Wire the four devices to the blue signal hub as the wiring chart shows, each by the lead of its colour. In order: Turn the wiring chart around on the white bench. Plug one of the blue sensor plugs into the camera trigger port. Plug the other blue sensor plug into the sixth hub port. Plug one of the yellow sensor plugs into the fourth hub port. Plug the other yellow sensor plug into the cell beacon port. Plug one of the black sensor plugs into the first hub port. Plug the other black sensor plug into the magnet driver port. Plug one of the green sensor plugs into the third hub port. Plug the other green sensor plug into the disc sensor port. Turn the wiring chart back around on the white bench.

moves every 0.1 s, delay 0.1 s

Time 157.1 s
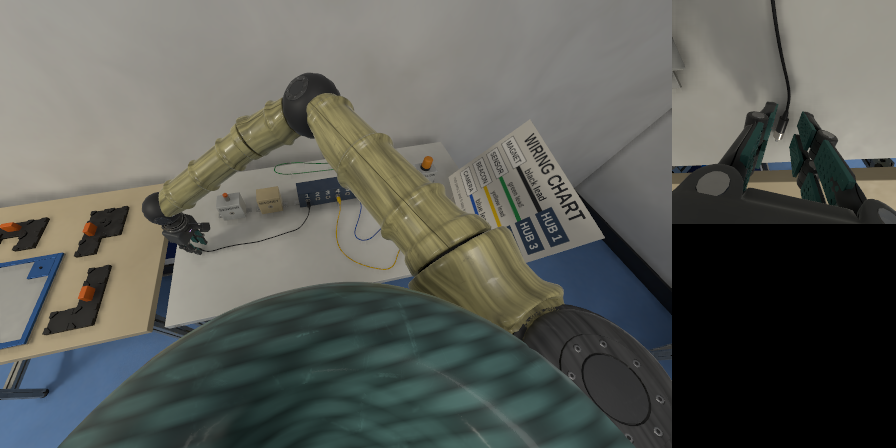C557 R384684353488599507480504402027e493566365 E486557

R501514501496501493500
R500512502
R500510500
R500506499
hold
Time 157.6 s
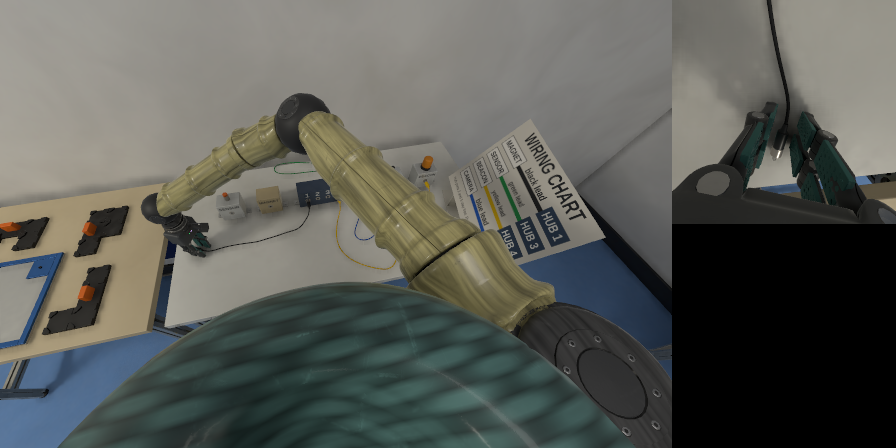C557 R384691353500600500479500402027e488574362 E486557

R500500500500500500472
hold
R500500500
hold
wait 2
R500495500
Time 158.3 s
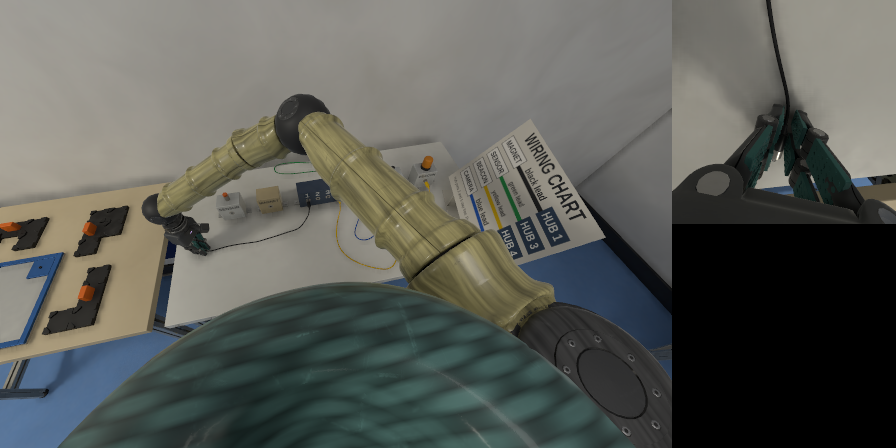C557 R384691353500600500479500402012e488575362 E486557

R501490501
R507483503503503503500
R514478507506508506500e520473512
R523474513509514511500e531461516
R531474517510518514500e536456516
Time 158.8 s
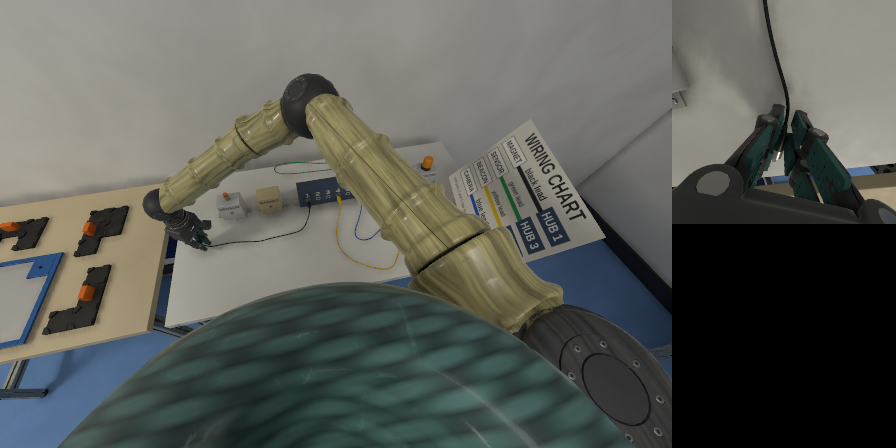C557 R388683356494600507471505404012e493567365 E486557

R537475519510520516500e541455515
R540478520509521516500e541464513
R542480521506522513500e543477513
R544482523503523511500e548487514
R546484524502523510500e549493513
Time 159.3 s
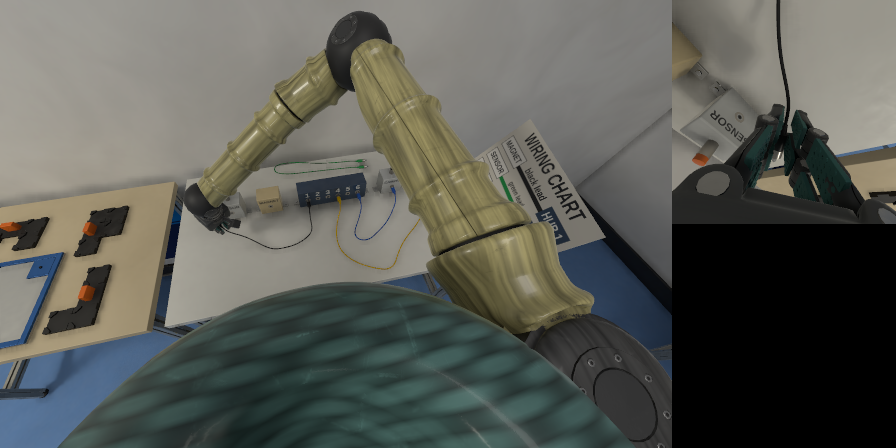C557 R409671367474592529436506424012e515547373 E486557

R546485524502523509500e550497512
R546485523502523509500
R545485523502523509500
R543485522503522507500
R539486521505520504500e534500503
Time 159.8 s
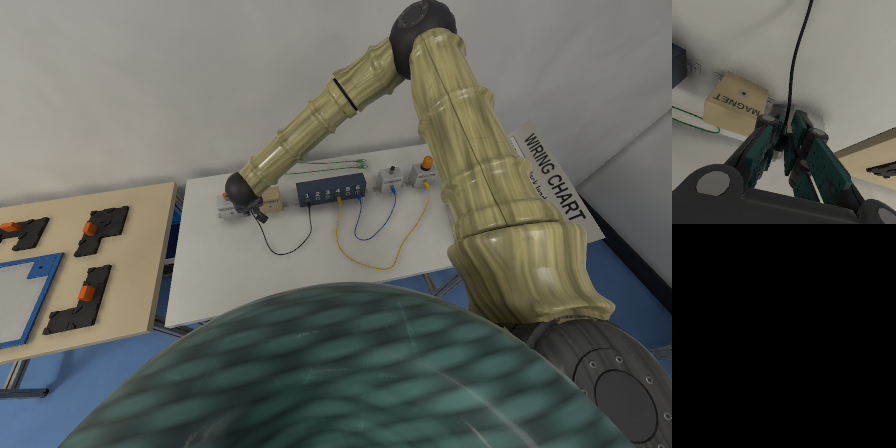C557 R434662379473586544410494458012e542545379 E486557

R529489515505516501500e519500501
R518493509504511500500e508499500
R507497505503505499500e501497500
Re498499500
R500500500
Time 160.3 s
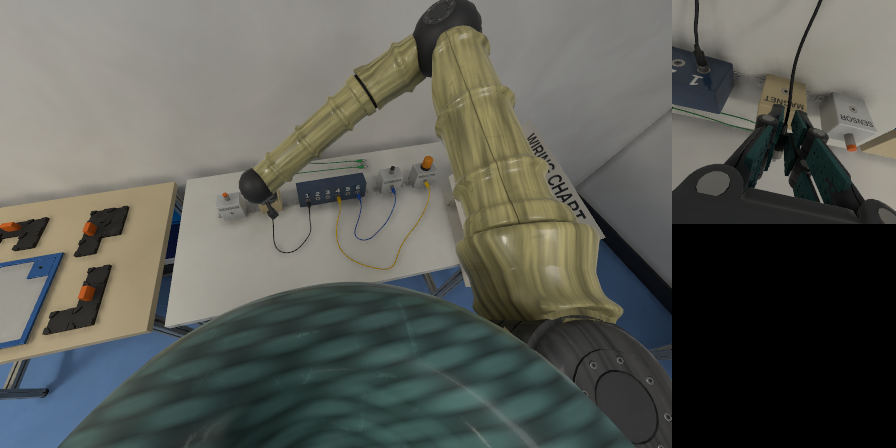C557 R445658385481582554403493476012e553544379 E486557

R500500499
hold
hold
hold
R499500499
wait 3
